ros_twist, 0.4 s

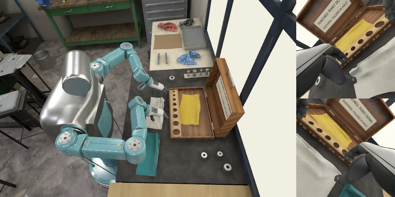R 478 31 72, 4 0 -100, 100 -1 4, 58, tips 15 10 124, 21 83 125, 4 83 125. L 480 229 74, 4 0 -100, -100 1 -4, 58, tips 15 -10 124, 21 -83 125, 4 -84 125. Base. Camera 553 -555 1005, -13 63 -77, 99 5 -12

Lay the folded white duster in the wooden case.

right_twist: {linear: {x: -0.007, y: -0.001, z: -0.005}, angular: {x: -0.01, y: 0.02, z: 0.00}}
right_gripper: {position: 0.058}
right_thumb: {thumb_x: 0.000, thumb_y: 0.000, thumb_z: 0.000}
right_index: {index_x: 0.000, index_y: 0.000, index_z: 0.000}
right_middle: {middle_x: 0.000, middle_y: 0.000, middle_z: 0.000}
left_twist: {linear: {x: -0.007, y: 0.000, z: -0.006}, angular: {x: 0.00, y: 0.00, z: 0.00}}
left_gripper: {position: 0.058}
left_thumb: {thumb_x: 0.000, thumb_y: 0.000, thumb_z: 0.000}
left_index: {index_x: 0.000, index_y: 0.000, index_z: 0.000}
left_middle: {middle_x: 0.000, middle_y: 0.000, middle_z: 0.000}
cmd_vel: {linear: {x: 0.000, y: 0.000}, angular: {z: 0.000}}
